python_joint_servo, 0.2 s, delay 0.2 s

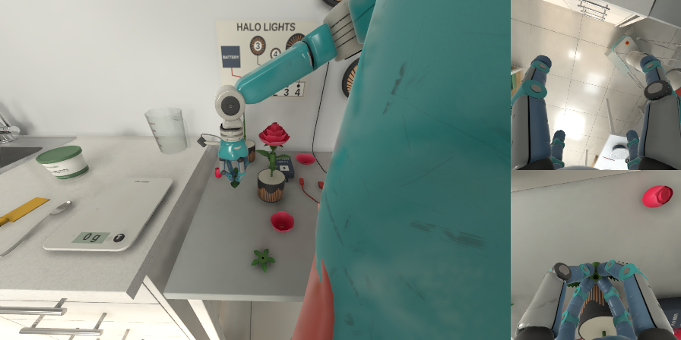R joints 42 72 -70 102 72 -63 155, 385 -405 919, 0 0 -100, -40 -92 0, 10, tips 0 -12 123, 12 0 122, 0 11 123, -11 0 123. L joints 99 60 -57 98 -67 112 -24, 412 214 1366, 0 0 -100, 0 -100 0, 126, tips 0 73 123, 73 0 123, 0 -73 123, -73 0 123. Torso joints 614. Base. Head -59 34. Camera 121 -76 1226, 42 -71 -57, -86 -51 0
right.servo_j([0.730, 1.257, -1.227, 1.783, 1.260, -1.106, 2.711])
right.gripper.move(0.010)
right.move_thumb(0.000, -0.012, 0.123)
right.move_index(0.012, 0.000, 0.122)
right.move_middle(0.000, 0.011, 0.123)
right.move_ring(-0.011, 0.000, 0.123)
left.servo_j([1.724, 1.041, -0.987, 1.705, -1.171, 1.956, -0.412])
left.gripper.move(0.126)
left.move_thumb(0.000, 0.073, 0.123)
left.move_index(0.073, 0.000, 0.123)
left.move_middle(0.000, -0.073, 0.123)
left.move_ring(-0.073, 0.000, 0.123)
torso.move(0.614)
base.move(0.000, 0.000, 0.000)
head.move(-1.038, 0.600)

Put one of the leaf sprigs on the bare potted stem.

right.servo_j([0.839, 1.319, -1.207, 1.791, 1.382, -1.185, 2.391])
right.gripper.move(0.000)
right.move_thumb(0.000, -0.003, 0.118)
right.move_index(0.000, 0.000, 0.116)
right.move_middle(0.000, 0.000, 0.116)
right.move_ring(0.001, 0.000, 0.116)
left.servo_j([1.726, 1.041, -0.987, 1.704, -1.170, 1.957, -0.412])
torso.move(0.613)
base.move(0.000, 0.000, 0.001)
